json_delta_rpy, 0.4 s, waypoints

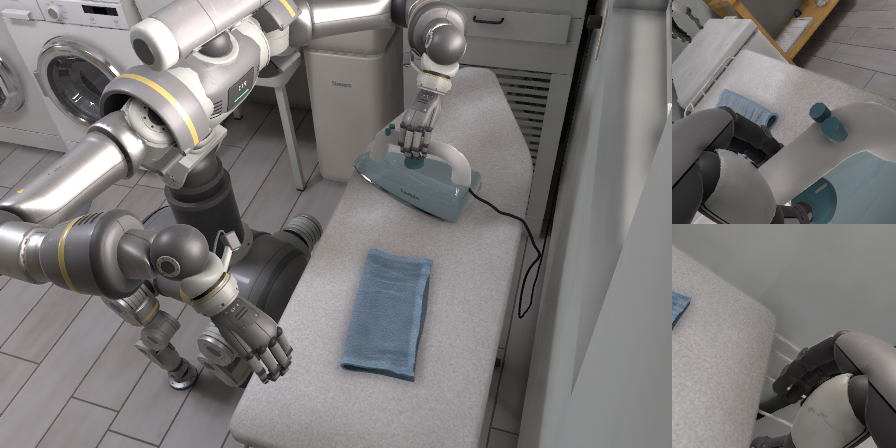R 575 -455 1032, 0 0 -100, 99 -11 0, 36, tips 13 15 105, 18 63 106, 3 64 105, -11 64 102, -23 66 92. L 562 100 995, 0 0 -100, 11 99 0, 25, tips 13 -22 104, 18 -59 105, 4 -61 105, -10 -62 102, -23 -63 92. Camera 955 -814 1784, -39 59 -71, 88 47 -9

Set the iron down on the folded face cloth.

{"right": {"position": {"x": 0.0, "y": 0.1, "z": 0.0}, "rotation": {"roll": 0.0, "pitch": 0.0, "yaw": 0.1}, "thumb": {"thumb_x": 0.3, "thumb_y": 0.1, "thumb_z": 0.0}, "middle": {"middle_x": 0.0, "middle_y": -0.4, "middle_z": 0.1}, "ring": {"ring_x": 0.1, "ring_y": -0.4, "ring_z": 0.0}, "little": {"little_x": 0.0, "little_y": -0.3, "little_z": 0.0}}, "left": {"position": {"x": 0.0, "y": -0.1, "z": 0.1}, "rotation": {"roll": 0.0, "pitch": -0.5, "yaw": -0.5}, "grip": 0.22, "thumb": {"thumb_x": -0.5, "thumb_y": -6.1, "thumb_z": -1.3}, "index": {"index_x": 0.0, "index_y": 4.8, "index_z": -0.7}, "middle": {"middle_x": 0.0, "middle_y": 3.2, "middle_z": -0.9}, "ring": {"ring_x": 0.0, "ring_y": 5.0, "ring_z": 0.0}, "little": {"little_x": 0.0, "little_y": 4.0, "little_z": 0.0}}}
